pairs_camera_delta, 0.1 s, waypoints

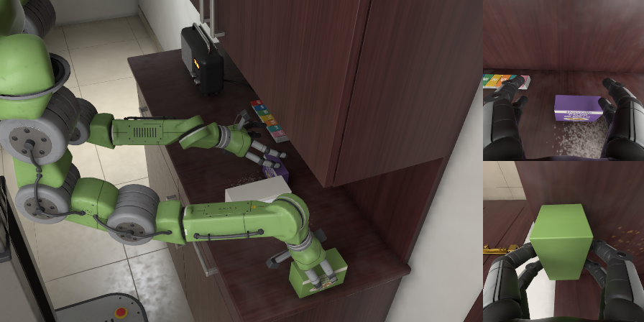R 181 256 1228, 36 57 73, -38 -63 68, 54, tips 18 -36 146, 18 34 146, -18 34 146, -18 -35 147. L 80 -47 1464, 83 11 55, 37 63 -68, 122, tips 18 69 147, 18 -69 147, -18 -69 147, -18 69 146. Camera 1942, 3 -74 -67

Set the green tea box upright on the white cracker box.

R: position x=+0 y=+0 z=+0 grip=-16 thumb thumb_x=+0 thumb_y=+16 thumb_z=-3 index index_x=+0 index_y=-24 index_z=-6 middle middle_x=+0 middle_y=-24 middle_z=-6 ring ring_x=+0 ring_y=+24 ring_z=-6 | L: position x=+0 y=-1 z=-1 rotation rx=-0.5 ry=-0.4 rz=+0.2 grip=+1 thumb thumb_x=+0 thumb_y=+1 thumb_z=+0 index index_x=+0 index_y=+0 index_z=+0 middle middle_x=+0 middle_y=+1 middle_z=+0 ring ring_x=+0 ring_y=+0 ring_z=+0
